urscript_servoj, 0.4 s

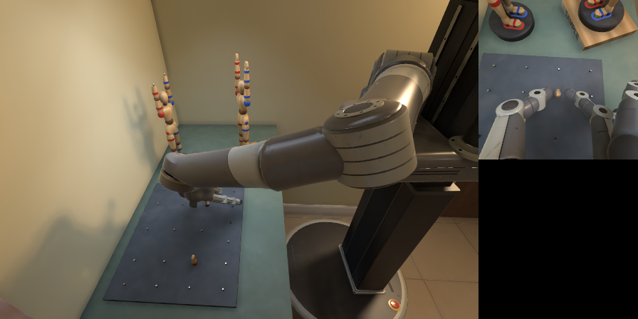R joints -62 82 -63 96 30 60 156, 587 26 83, -2 -54 -84, -100 4 0, 21, tips 0 -23 176, 30 123 159, 0 21 178, -30 119 162. Torso joints 821. Base. Camera 432 597 692, 4 -77 -63, -100 -2 -4
servoj([-1.0808, 1.4282, -1.0989, 1.6834, 0.5315, 1.0527, 2.7234])
rq_move(220)
set_thumb([0.000, -0.023, 0.176])
set_index([0.030, 0.123, 0.159])
set_middle([0.000, 0.021, 0.178])
set_ring([-0.030, 0.119, 0.162])
set_torso([0.821])
set_base([0.000, 0.000, 0.0000])

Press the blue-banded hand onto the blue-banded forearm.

servoj([-1.0576, 1.4880, -1.0707, 1.6388, 0.5658, 1.0449, 2.7629])
rq_move(229)
set_thumb([0.000, -0.019, 0.176])
set_index([0.030, 0.125, 0.156])
set_middle([0.000, 0.017, 0.178])
set_ring([-0.030, 0.124, 0.156])
set_base([0.000, 0.000, 0.0001])
